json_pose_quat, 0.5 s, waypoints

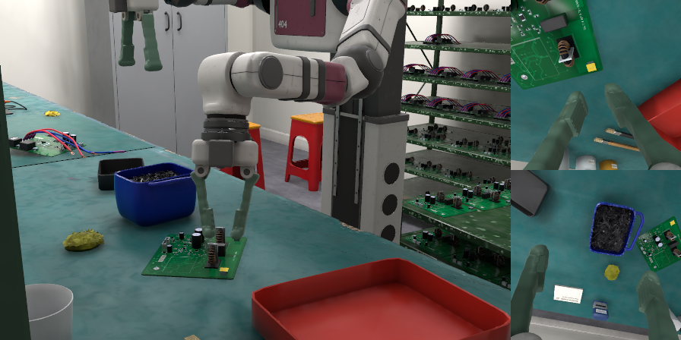R 522 65 281, 0 0 -100, 0 100 0, 100. L 553 392 75, 16 18 -97, -75 66 0, 22. Camera 957 1053 367, -55 -79 -26, -82 57 0
{"right": {"position": [0.522, 0.065, 0.281], "rotation": [0.000, 0.000, 1.000, 0.000], "gripper": 0.100}, "left": {"position": [0.553, 0.392, 0.075], "rotation": [0.111, -0.412, 0.903, 0.050], "gripper": 0.022}}

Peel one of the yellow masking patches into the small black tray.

{"right": {"position": [0.523, 0.065, 0.280]}, "left": {"position": [0.554, 0.391, 0.017]}}
